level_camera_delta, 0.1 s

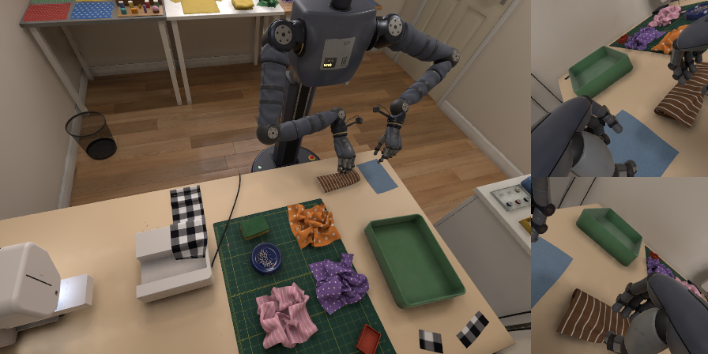R 411 869 698, 7 97 -25, 28 -26 -92, 26, tips 15 26 124, 21 67 125, 4 67 125, -12 68 122, -27 69 109. L 565 849 751, -20 96 -17, 2 18 98, 25, tips 15 -19 124, 15 -75 125, 6 -43 74, -10 -40 66, -22 -39 60. Base. Camera 1677, 6 81 58, 100 -8 0

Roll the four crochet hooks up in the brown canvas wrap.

R501500503499500500499t500499500i500501500m500500500r500500500l500500501 L500500500500500500499t500500500m500500501r500500500l500500499 B500500500
